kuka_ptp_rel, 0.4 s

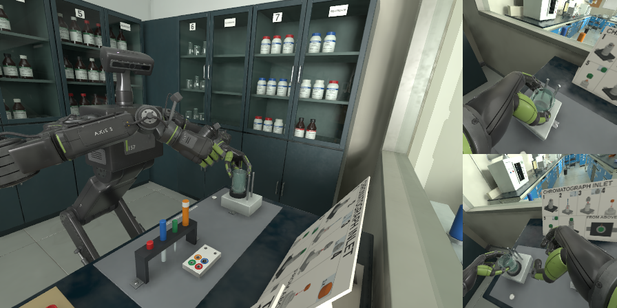R joints 89 56 -72 117 71 -52 93, 506 -84 1099, 9 76 -65, 99 -12 0, 17, tips 17 25 106, 17 69 108, 6 44 75, -10 40 66, -21 39 59. L joints 64 40 -65 126 24 -92 129, 521 98 985, 48 -52 -71, -73 -68 0, 50, tips 15 -14 124, 24 -79 125, 6 -79 125, -10 -43 55, -22 -42 51. Torso joints 374. Base. Camera 833 -660 1310, -40 87 -29, 90 44 7

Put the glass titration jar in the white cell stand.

R: GRIP(17.2)
L: PTP_REL {A1 -1.39, A2 0.15, A3 -0.69, A4 -0.25, A5 -1.65, A6 1.07, A7 0.36}
L: GRIP(35.1)
